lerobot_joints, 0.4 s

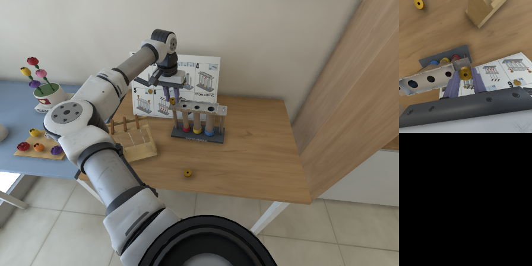R joints -56 94 88 77 86 93 166, 817 175 975, -1 -1 -100, 14 99 -1, 27. Torso joints 671. Base. Head 6 50. Camera 247 8 1458, 64 7 -77, 10 -99 0
{"j1.pos": -55.7, "j2.pos": 94.0, "j3.pos": 87.8, "j4.pos": 77.1, "j5.pos": 85.9, "j6.pos": 93.2, "j7.pos": 166.5, "grip.pos": 25, "t1.pos": 670.6, "forward.pos": 0.0, "left.pos": 0.0, "turn_left.pos": 0.0, "pan.pos": 5.8, "tilt.pos": 50.0}

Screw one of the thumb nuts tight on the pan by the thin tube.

{"j1.pos": -55.7, "j2.pos": 94.0, "j3.pos": 87.8, "j4.pos": 77.1, "j5.pos": 85.8, "j6.pos": 93.1, "j7.pos": 163.3, "grip.pos": 35, "t1.pos": 670.6, "forward.pos": 0.0, "left.pos": 0.0, "turn_left.pos": 0.0, "pan.pos": 5.8, "tilt.pos": 50.0}
